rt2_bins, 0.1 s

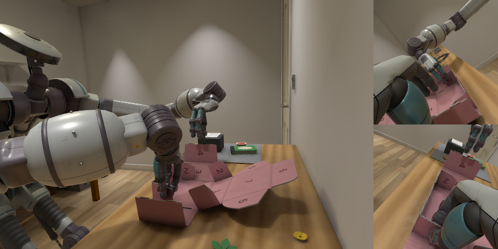R 749 -135 53, -20 2 -98, 5 100 1, 0, tips 23 50 152, 29 67 154, 6 68 154. L 779 158 158, -1 -39 -92, 5 92 -39, 75, tips 21 -11 153, 30 -106 154, 6 -106 154. Base. Camera 1033 -727 351, -32 93 -16, 95 32 -6

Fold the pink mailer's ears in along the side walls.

0 128 128 128 128 128 128 255 128 128 128 128 128 128 128 128 128 128 129 122 117 128 128 95 128 128 128 128 128 128 128 128 128 128 128 128
